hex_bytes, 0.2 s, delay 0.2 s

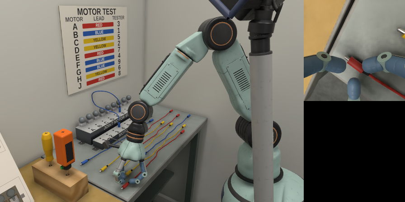R -74 567 662, -19 94 -29, 52 35 78, 24, tips 0 -20 132, 17 10 133, -18 10 133. Base. Camera 587, 1 37 93, 100 -3 0

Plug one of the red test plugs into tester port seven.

80081382C800800800D45800800800800800800800800800800800800
